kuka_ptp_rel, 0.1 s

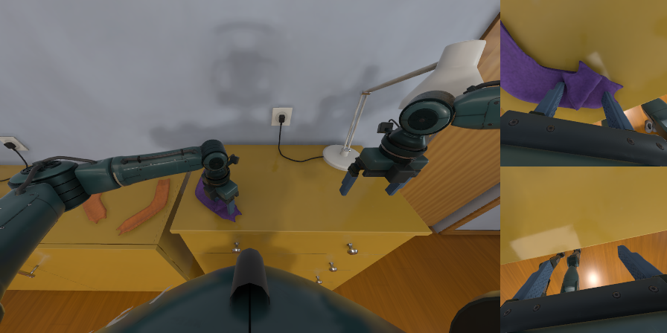R joints -32 126 25 120 111 -65 43, 382 -301 542, 1 -1 -100, 0 -100 1, 110. L joints 72 30 -86 101 74 -88 28, 431 88 408, 0 0 -100, -67 -74 0, 64. Torso joints 507. Base. Head 0 43. Camera 112 0 877, 73 0 -68, 0 -100 0

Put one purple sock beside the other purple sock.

L: PTP_REL {A1 -0.20, A2 -0.05, A3 -0.13, A4 -0.16, A5 -0.21, A6 0.22, A7 -0.06}
